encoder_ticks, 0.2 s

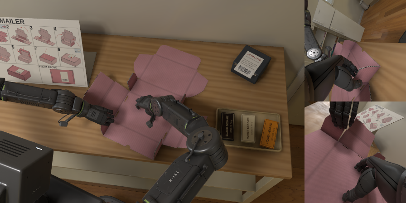R joints 88 21 -124 82 115 -21 -30, 531 -7 14, 0 0 -100, 30 95 0, 69, tips 13 -2 105, 18 80 105, 4 80 104, -11 81 102, -23 82 89. L joints 81 59 -109 125 64 -29 -26, 419 114 66, 37 -1 -93, 4 100 1, 16, tips 13 -26 104, 18 -54 105, 3 -55 105, -11 -52 102, -24 -54 92. Torso joints 770. Base. Camera 95 -316 1140, 39 24 -89, 42 -91 -6
3049,2291,643,2977,3352,1815,1705,69,13,-2,105,18,80,105,4,80,104,-11,81,102,-23,82,89,2968,2715,804,3466,2773,1715,1757,16,13,-26,104,18,-54,105,3,-55,105,-11,-52,102,-24,-54,92,770,0,0,2048

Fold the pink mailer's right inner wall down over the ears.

3041,2289,645,2970,3351,1812,1702,69,13,-2,105,17,80,105,3,80,105,-11,81,102,-23,82,89,2966,2713,802,3461,2774,1718,1755,9,13,-30,104,18,-50,105,3,-51,105,-11,-47,102,-23,-48,92,769,0,0,2048
